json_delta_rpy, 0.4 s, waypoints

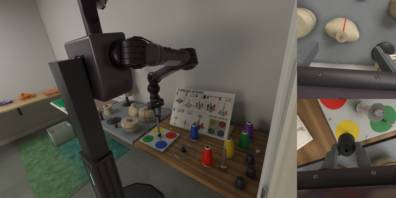R 367 -15 140, 0 0 -100, -97 24 0, 33. L 446 424 291, 0 0 -100, 0 100 0, 110. Base. Camera -304 -656 645, 64 67 -37, 68 -72 -14

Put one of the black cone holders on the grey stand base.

{"right": {"position": {"x": -1.6, "y": 8.3, "z": -16.0}, "rotation": {"roll": 0.2, "pitch": -0.1, "yaw": 0.0}, "grip": 0.24}, "left": {"position": {"x": 0.0, "y": -1.2, "z": 0.5}}, "base": {"forward": 0.1, "left": 0.1, "turn_left": 0.0}}
